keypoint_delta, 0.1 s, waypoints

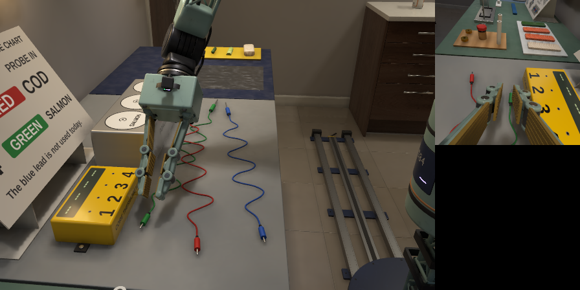R -134 452 645, -16 66 -73, -98 1 21, 23. Base. Camera 526, 0 48 88, 100 1 0

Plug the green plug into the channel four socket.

R492521498497499500497499501 B500500500
